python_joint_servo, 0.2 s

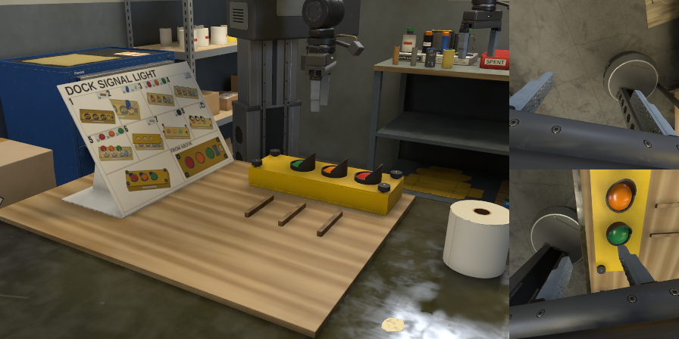R joints 102 16 -112 129 -68 -3 159, 382 -126 207, 0 0 -100, 67 -74 0, 66. L joints -18 120 4 136 -59 8 144, 321 463 284, 0 0 -100, 0 -100 0, 110. Torso joints 828. Base. Camera 1330 -778 458, -84 42 -34, 45 89 0
right.servo_j([1.786, 0.278, -1.961, 2.260, -1.185, -0.046, 2.770])
right.gripper.move(0.066)
left.servo_j([-0.308, 2.086, 0.063, 2.375, -1.026, 0.146, 2.514])
left.gripper.move(0.110)
torso.move(0.828)
base.move(0.000, 0.000, 0.000)

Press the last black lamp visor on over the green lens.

finish()
